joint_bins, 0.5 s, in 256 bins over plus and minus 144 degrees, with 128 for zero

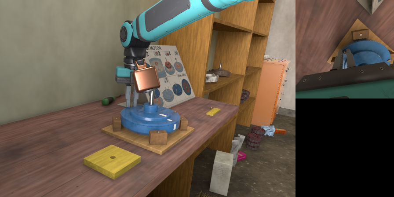R joints 24 4 104 0 71 -162, 633 -250 75, 1 0 -100, -66 -75 -1, 13. Camera 182 353 297, 52 -81 -26, -83 -55 7

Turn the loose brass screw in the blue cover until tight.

128 128 128 128 128 152 0
